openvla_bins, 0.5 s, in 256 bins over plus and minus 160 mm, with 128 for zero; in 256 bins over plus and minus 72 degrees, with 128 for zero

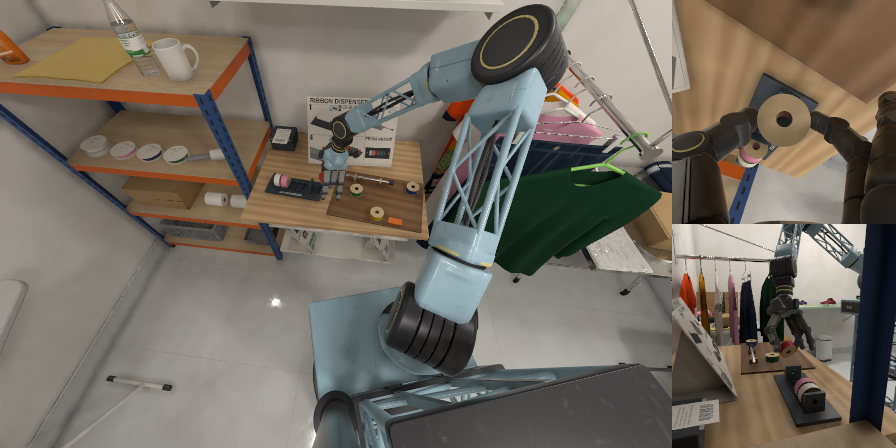R -42 -204 1012, -29 43 85, 21 90 -38, 51, tips 0 -39 175, 30 107 171, 0 36 177, -30 95 176. Base. Camera 846, 0 -54 -84

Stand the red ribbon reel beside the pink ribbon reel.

39 112 131 111 106 174 61 128 128 128 128 128 128 128 128 128 128 128 128 128 128 128
